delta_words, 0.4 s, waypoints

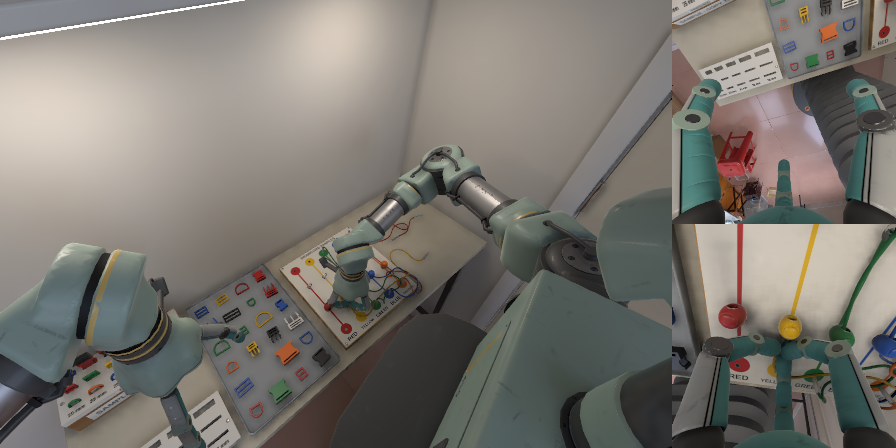R 35 754 413, 0 100 0, 93 0 37, 2, tips 0 -13 133, 3 3 133, -9 5 132. L -207 467 135, 0 100 0, 62 0 78, 142, tips 0 82 147, 71 -41 147, -71 -41 147. Base. Camera 1537, 0 73 69, 100 1 0

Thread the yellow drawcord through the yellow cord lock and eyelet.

R left 2 away 4 close 2t500504498i496496496m504498498 L right 0 tipaway 0 B500500500
